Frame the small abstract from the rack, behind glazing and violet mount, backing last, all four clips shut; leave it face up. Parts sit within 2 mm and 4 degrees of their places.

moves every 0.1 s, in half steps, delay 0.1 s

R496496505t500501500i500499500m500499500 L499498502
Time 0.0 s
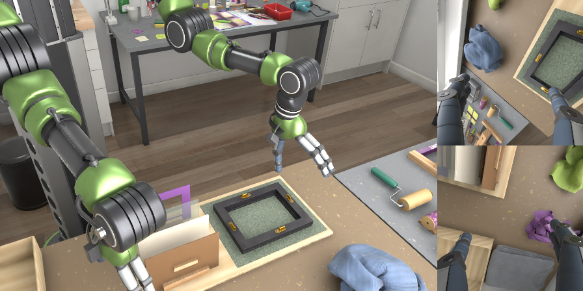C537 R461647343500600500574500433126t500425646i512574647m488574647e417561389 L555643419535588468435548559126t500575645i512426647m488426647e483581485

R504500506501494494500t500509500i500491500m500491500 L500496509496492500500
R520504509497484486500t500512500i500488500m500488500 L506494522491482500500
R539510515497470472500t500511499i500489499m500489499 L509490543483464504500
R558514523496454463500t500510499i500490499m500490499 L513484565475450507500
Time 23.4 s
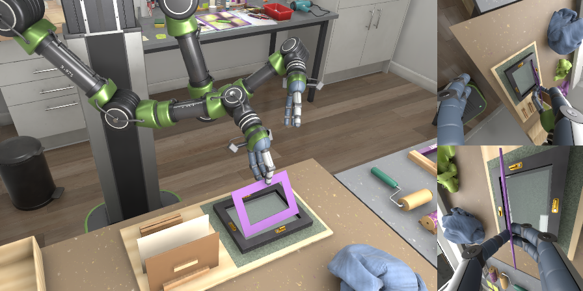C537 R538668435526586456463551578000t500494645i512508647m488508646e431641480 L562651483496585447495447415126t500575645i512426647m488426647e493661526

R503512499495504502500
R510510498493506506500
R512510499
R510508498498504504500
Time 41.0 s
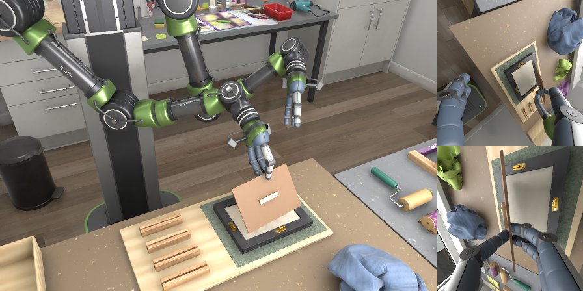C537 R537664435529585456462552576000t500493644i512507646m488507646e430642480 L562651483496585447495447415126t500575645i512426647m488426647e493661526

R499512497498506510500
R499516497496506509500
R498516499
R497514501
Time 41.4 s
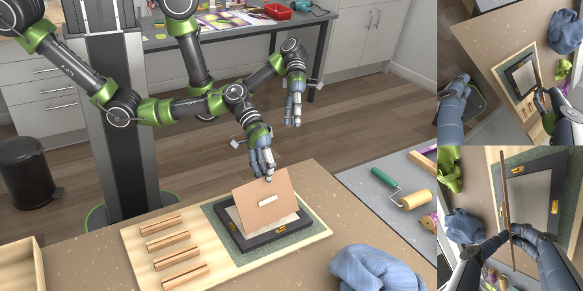C537 R537666435523586454461552577000t500493644i512507646m488507646e432640481 L562651483496585447495447415126t500575645i512426647m488426647e493661526

R497514501498500499500
R496510498496502498500
R496508498494502499500
R503506499493504501500
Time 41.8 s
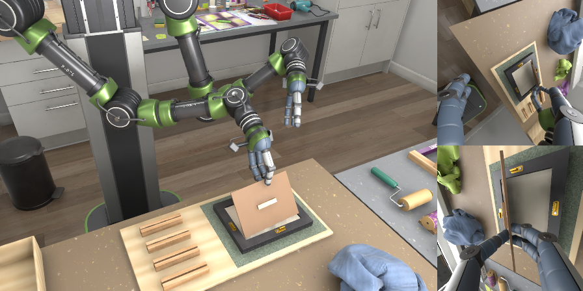C537 R537669435523585453462553576000t500493644i512507646m488507646e432640481 L562651483496585447495447415126t500575645i512426647m488426647e493661526

R509508500493506506500
R512504499
R509504500498504505500
R504500500t500523487i500479489m500480490
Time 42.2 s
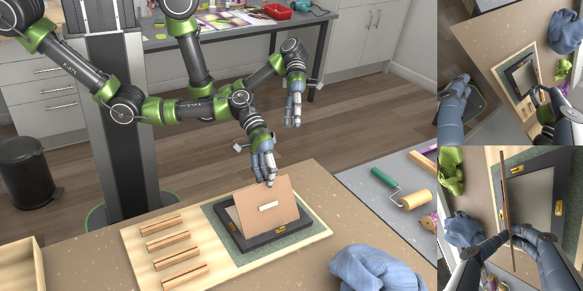C537 R539670434520584449463554575000t500493644i512507646m488507646e434638481 L562651483496585447495447415126t500575645i512426647m488426647e493661526

hold
hold
hold
R497500501504496495500t500512494i500489495m500490495
R495502502508492491500t500501500i500499500m500499500
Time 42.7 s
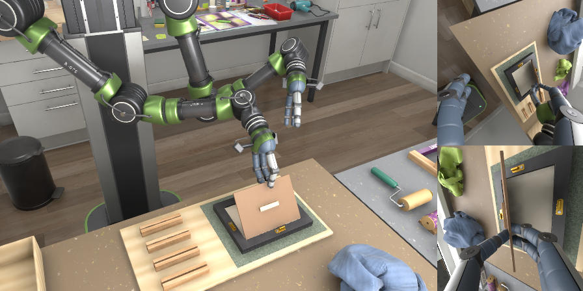C537 R539670434519584449463554575000t500493644i512507646m488507646e436636481 L562651483496585447495447415126t500575645i512426647m488426647e493661526

R492510508510494493500t500499500i500501500m500501500
R490516513512496499500t500498500i500503500m500502500
R488522517513498506500t500497499i500503499m500503499
R487528520515500506500t500491500i500509500m500508500
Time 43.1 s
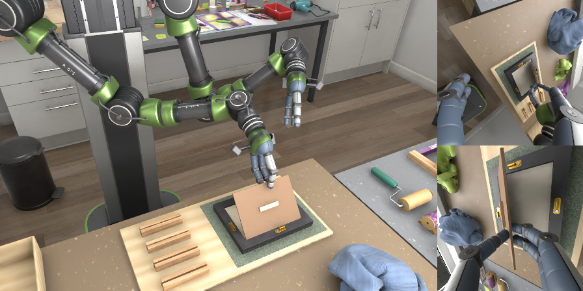C537 R539672435523586454462551577002t500490645i512510647m488510647e433639481 L562651483496585447495447415126t500575645i512426647m488426647e493661526

R486532522516500507500t500486501i500513500m500513500
R485538524516500507500t500489501i500510500
R489542521518500510500i500506500m500506500 L497498497
R492544514516500509500 L498500490
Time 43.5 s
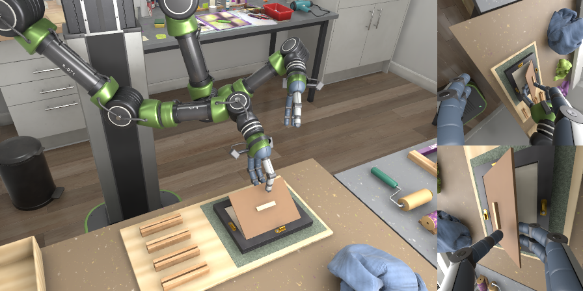C537 R537677438520590461460543581022t500480645i512519646m488519646e433639481 L562651483496585447495447415126t500575645i512426647m488426647e493661526

R494542508515500506500 L499504478500498500500
R496538505513500506500 L499510467
R496530505511500505500 L501514452
R497518503507500503500 L500516441500496500500
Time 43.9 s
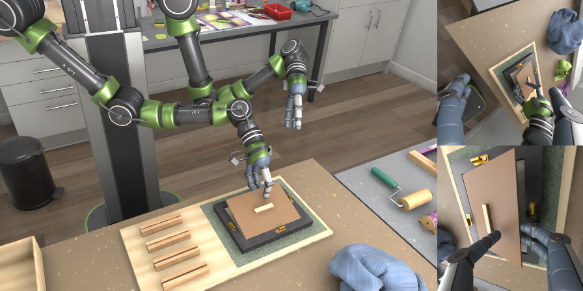C537 R536685441515594470458534584030t500476645i512523647m488523646e434638480 L562652481497585447495447415126t500575645i512426647m488426647e492661525

R496510505507500503500 L502520425
R495502507507500503500 L503524414498494499500
R493496510507500503500 L505528399498494499500
R491494511507500503500 L503530392498494499500
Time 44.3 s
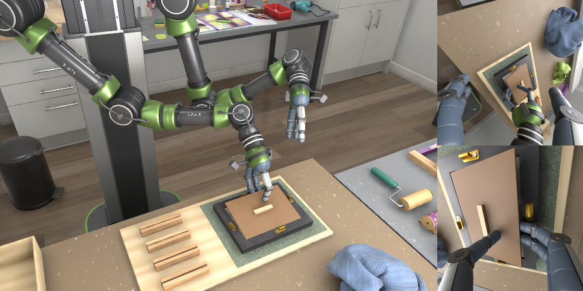C537 R536688442513596475457528586030t500476645i512523647m488523646e435637479 L563656467497585448497448415126t500575645i512426647m488426647e491661522

R489490515505500502500 L503528392499494497500
R484484517 L503526399499494497500
R478472521504500500500 L503522412499494497500
R469460521505500493500 L502520425498494499500
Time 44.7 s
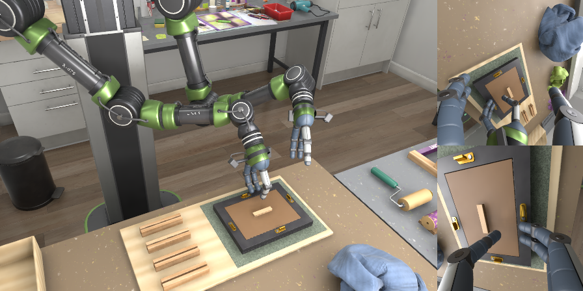C537 R534688444511597479457524587030t500476645i512523647m488523646e434638479 L564660451499585447499447415126t500575645i512426647m488426647e491661519

R471456507505500485500 L500516439
R475458487502500475500 L500512450
R483466475501502472500 L500506465
R489476476501502477500 L501504478500498500500
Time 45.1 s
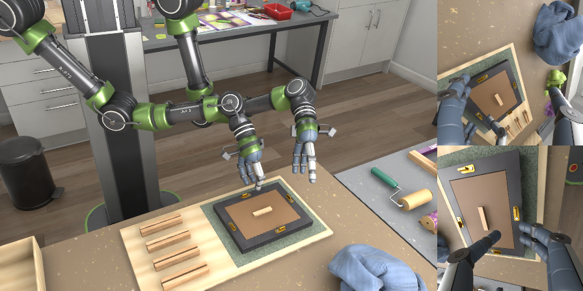C537 R530680446518596481459525588030t500476645i512523647m488523646e427644480 L565665437501585447502447415126t500575645i512426647m488426647e492661516

R493486486 L500502491
hold
hold
hold
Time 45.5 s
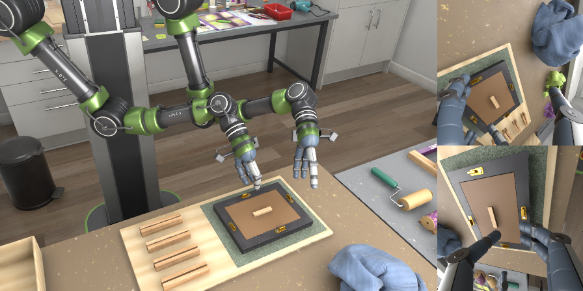C537 R529678442528594482462528588030t500476645i512523647m488523646e423647479 L565665434501585447503447415126t500575645i512426647m488426647e493661515

hold
R496498498500500496500t500491500i500509500m500509500 L489502491
R494498493500500491500t500483500i500517500m500517500 L479508478
R489500484501500483500t500476500i500524500m500524500 L464520454
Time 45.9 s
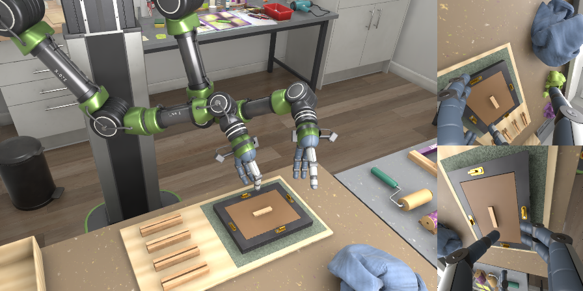C537 R529677442529594482462529588039t500471645i512528647m488527647e422647479 L564666433501585447503447415126t500575645i512426647m488426647e492661515

R486500477502500475500t500474500i500526500m500526500 L448530434
R485502469502500466500t500473500i500526500m500527500 L436540417
R484500467502500461500t500474500i500527500m500527500 L431542413
R482500466501500463500t500484500 L437544424
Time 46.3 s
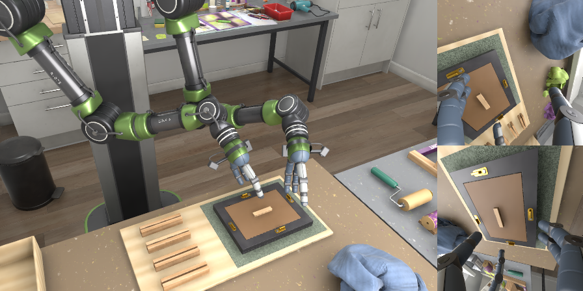C537 R528678439540590482466532588095t500443646i512555647m488555647e416651478 L557670424501585447503447415126t500575645i512426647m488426647e489661514

R484500471502500466500t500491499i500510499m500509499 L449546441498500499500
R488500477502500475500 L470548465
R491500485502500481500 L485548485
R495498491t500499500 L497542497
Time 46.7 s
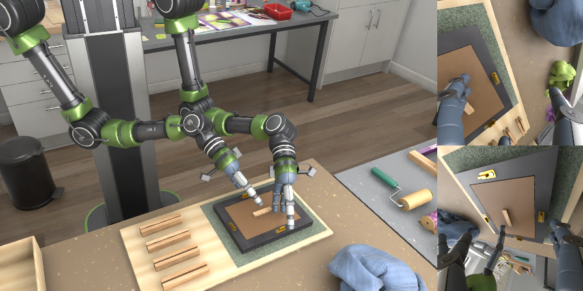C537 R526678433558579483474538589126t500426645i512574647m488574647e406656477 L548680412501585447502447415126t500575645i512426647m488426647e485662514

L497538501
L497538501
hold
Li500496499m500496499
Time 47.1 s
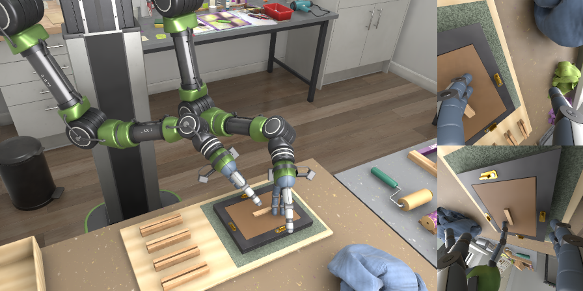C537 R525677432561577483475539589126t500425645i512574647m488574647e404656477 L548682412502586449503449414126t500575645i512429648m488429648e486661513

L497534497i500495498
Li500494498m500494498
Li500493498m500494498
Li500493497m500493498
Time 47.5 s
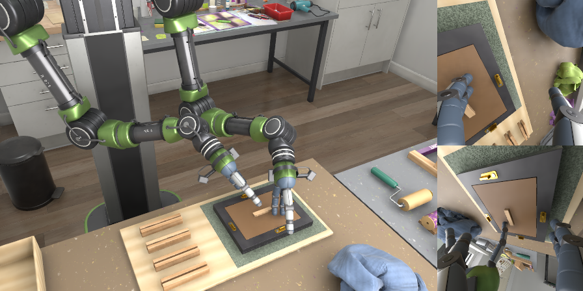C537 R525677432561577483475539589126t500425645i512574647m488574647e404656477 L548682412502587451503451413126t500575645i512429648m488429648e486661513

R503502497 Li500492497m500493498
R506504496 Lm500492497
Li500492497
R505502498 Li500492497m500492497
Li500491497m500491497
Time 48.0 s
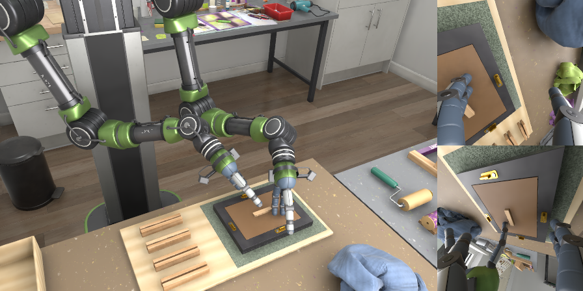C537 R526678432561577483475539589126t500425645i512574647m488574647e405656477 L548682412502587451503451413126t500575645i512428647m488428647e486661512

Li500491496
Lm500491496
Lm500491496
R500504500 Li500492496
R500508500502498501500 Lm500490496
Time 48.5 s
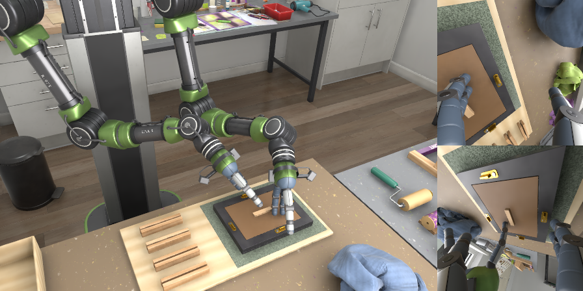C537 R526678432561578483475539589126t500425645i512574647m488574647e405656477 L548682412502587451503451413126t500575645i512427647m488428647e486661512

R500520500
R503530497 Lm500490495
R507526488 Lm500489495
R512514477
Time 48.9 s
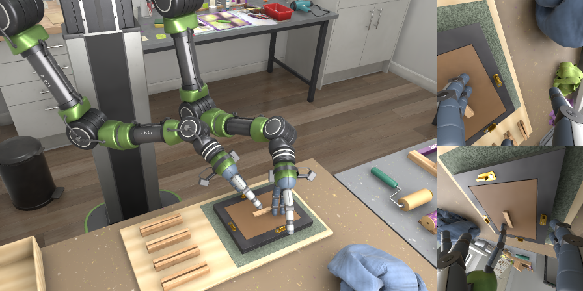C537 R526680432561578485474538589126t500425645i512574647m488574647e405656477 L548682412502587451503451413126t500575645i512425646m488428647e486661512

R516504468
R519500467 Li500494498m500489495
R518500469 Lm500488495
R519500471i500492503
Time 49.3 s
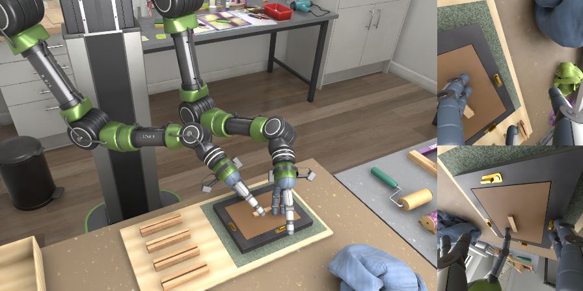C537 R528682428561578485474538589126t500425645i512581644m488574647e407655475 L548682412502587451503451413126t500575645i512425646m488427647e486661513

R520500478i500487506
R523500488498502499500i500484507 Li500495498
R522500499i500482507
R524500506i500481507 Lm500488494
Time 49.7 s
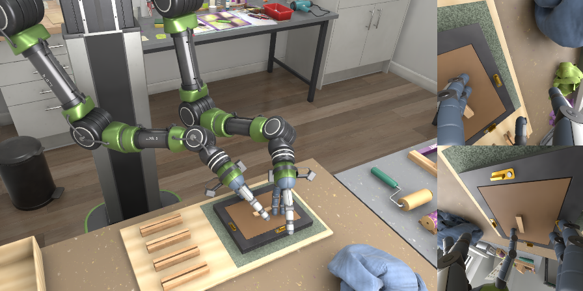C537 R530682424561578485474537589126t500425645i512584642m488574647e410654473 L548682411502587451503451413126t500575645i512425646m488427647e486661513

R526500511i500481507 Lm500487494
R526500511i500482506 Li500496499
R525498513i500484506
R522498510 Li500497499
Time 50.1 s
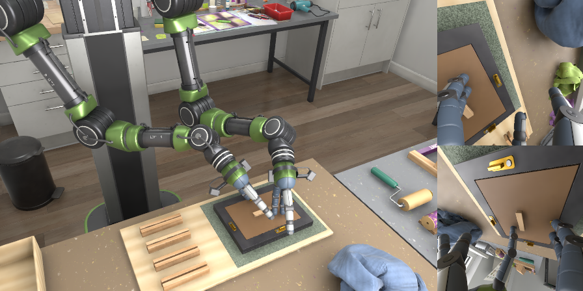C537 R533682426560578485473538589126t500425645i512575646m488574647e413652473 L548682411503587451503451413126t500575645i512424646m488427647e486661513

R510498502
R499496493 Li500498499
R492482488i500490503 Li500499499
R484472482i500496501 Lm500489495
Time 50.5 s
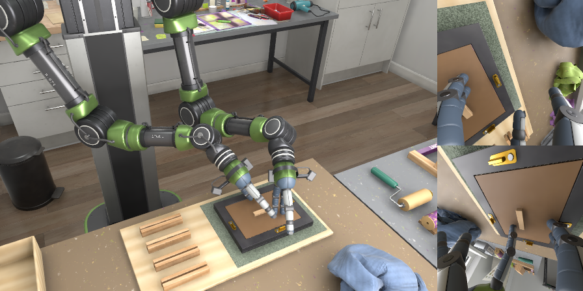C537 R534682426560578485473538588126t500425645i512567649m488574647e413652473 L548682411503587451502451413126t500575645i512424646m488425646e486661512

R470474454i500508497 Li500499500
R458488421i500511496 Li500499500
R449500393i500510497 Li500499500
R446504383 Li500500499
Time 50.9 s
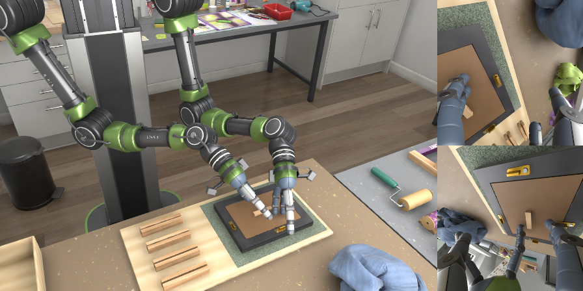C537 R530678419561578484474538589126t500425645i512568648m488574647e411653471 L548682412502587451503451413126t500575645i512425646m488426647e486661512

R446504383 Li500501500
R450506391
R464516423
R485526461 Li500501501
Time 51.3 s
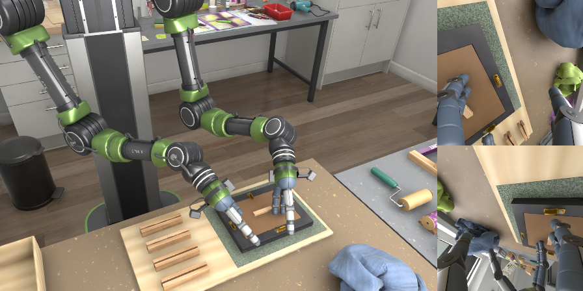C537 R521678402561578484474538589126t500425645i512574647m488574647e407653465 L548682412502587451503451413126t500575645i512424646m488426647e486661512

R505524493
R518514508 Li500502501
R522504519
R520502524
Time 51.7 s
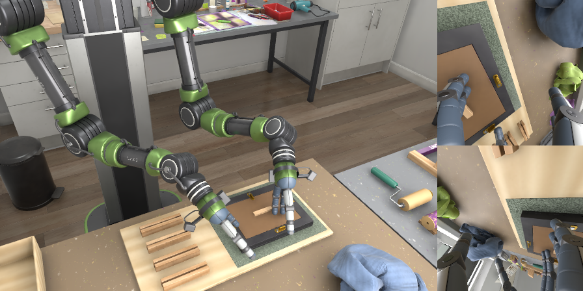C537 R519682395561578484475538589126t500425645i512574647m488574647e407653463 L548682412502587451503451413126t500575645i512425646m488426647e486661512

R518502530 Li500503501
R520502535i500502499
R522502536
R518500534i500507497 Lm500489495
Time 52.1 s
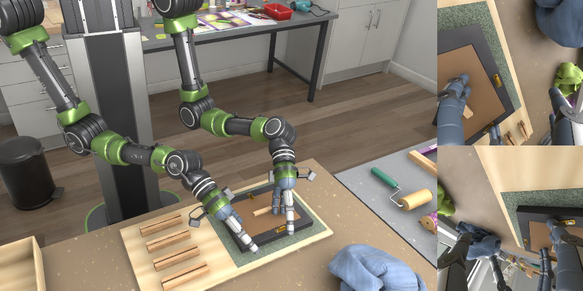C537 R521682399560578484474538589126t500425645i512569649m488574647e408653464 L548682412502587452503451413126t500575645i512425646m488426647e486661512

R517500531i500509496 Li500504502
R512500532i500511496
R508504527i500514495
R502506525i500516494
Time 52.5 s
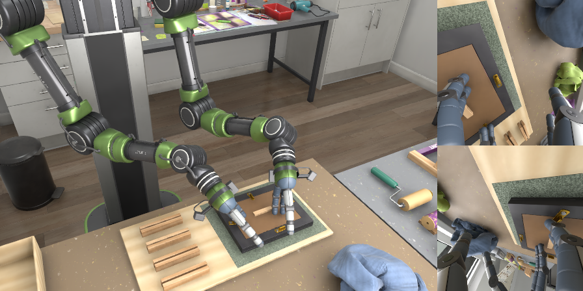C537 R524681403561578484474539588126t500425645i512566649m488574647e409653466 L548682412502587452503451413126t500575645i512425646m488426647e486661512

R497506523i500517493 Li500504502
R495506517i500518492 Li500505502
R500504496i500522491
R508500473i500527489
